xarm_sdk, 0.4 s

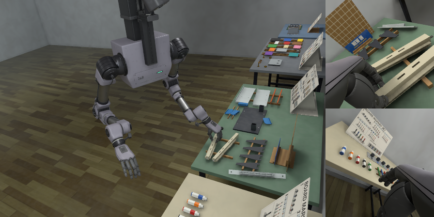R 351 -305 225, 26 -11 -96, 96 12 25, 96, tips 15 -12 123, 26 105 124, 5 106 125, -16 106 122, -40 102 103. L 219 342 34, 0 0 -100, -87 -50 -1, 14, tips 16 -32 124, 22 -62 125, 5 -60 125, -12 -60 121, -30 -57 109. Base. Camera 1295 -573 1095, -78 40 -49, 50 86 -10
right.set_servo_cartesian([350.8, -305.2, 225.0, 165.5, 7.7, 94.9])
right.set_gripper_position(850)
right.move_thumb(15.0, -12.1, 123.1)
right.move_index(25.9, 105.5, 124.4)
right.move_middle(5.0, 106.4, 125.3)
right.move_ring(-16.1, 106.2, 121.7)
right.move_little(-39.7, 102.0, 103.2)
left.set_servo_cartesian([219.0, 342.5, 34.2, -179.7, 0.0, -60.1])
left.set_gripper_position(124)
left.move_thumb(15.5, -32.0, 123.8)
left.move_index(21.8, -61.5, 124.9)
left.move_middle(5.0, -60.5, 125.5)
left.move_ring(-11.9, -59.6, 121.4)
left.move_little(-30.3, -57.5, 109.2)
base.move(0.0, 0.0, 0.0)

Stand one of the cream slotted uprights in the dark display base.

right.set_servo_cartesian([351.0, -305.0, 224.8, 165.5, 7.7, 94.9])
right.move_thumb(15.0, -12.0, 123.1)
right.move_index(25.9, 105.4, 124.4)
right.move_ring(-16.1, 106.2, 121.8)
left.set_servo_cartesian([218.9, 342.8, 60.5, -179.7, 0.1, -60.1])
left.set_gripper_position(0)
left.move_thumb(18.3, -60.9, 111.1)
left.move_index(20.7, -47.3, 119.5)
left.move_middle(5.0, -49.8, 121.2)
left.move_ring(-11.9, -54.9, 119.6)
left.move_little(-30.5, -57.8, 109.2)
base.move(-0.2, -0.1, 0.0)
